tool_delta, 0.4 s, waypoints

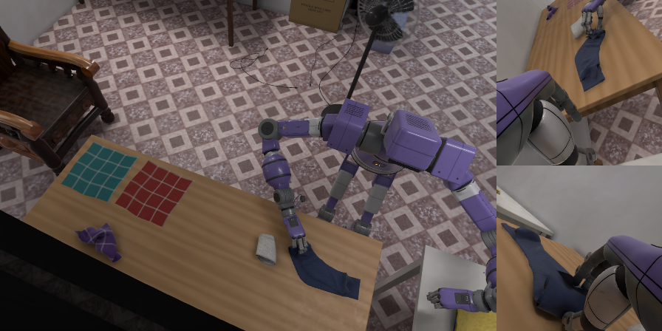R 234 1354 423, 16 82 -55, 22 -57 -79, 35, tips 15 21 124, 24 71 125, 6 72 125, -10 40 66. L 675 1212 193, 0 100 -1, 98 0 -17, 24, tips 15 -19 124, 15 -74 125, 7 -43 74, -10 -40 66. Base. Camera 2184, 1 86 52, 100 -1 0

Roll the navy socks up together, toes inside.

R500501503500500500487t500505500i500492500m500492500r500500500 L500500500500500500499t500500500i500500500m500500500r500500500 B500500500
